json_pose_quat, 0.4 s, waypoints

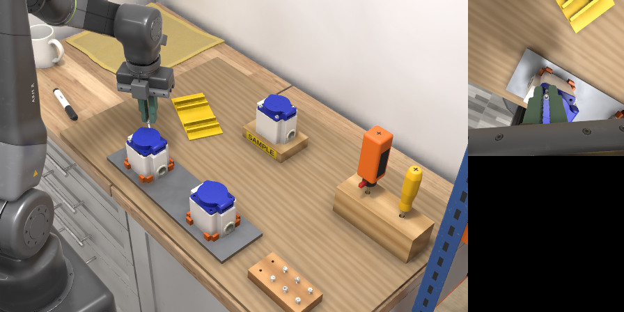R 446 141 131, 0 0 -100, 59 -81 0, 8. Base. Camera -133 -793 991, 49 56 -67, 75 -66 1
{"arm": {"position": [0.446, 0.141, 0.131], "rotation": [0.001, -0.950, -0.311, -0.001], "gripper": 0.008}, "base": [0.000, 0.000, 0.000]}

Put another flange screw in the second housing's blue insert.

{"arm": {"position": [0.445, 0.143, 0.127], "gripper": 0.005}}
